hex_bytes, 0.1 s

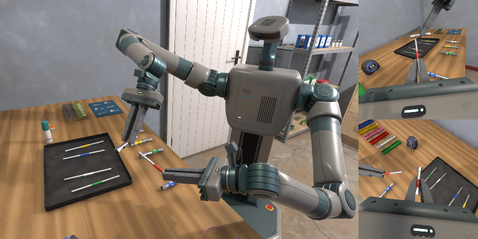R -145 363 598, -25 79 -56, -91 1 41, 14. L -14 419 502, -88 28 38, 40 0 92, 7. Camera 509, 2 43 90, 100 -4 0

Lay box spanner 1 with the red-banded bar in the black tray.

7FD8078037FB7FD7EEFFC82B8048798167FC7F4FF0
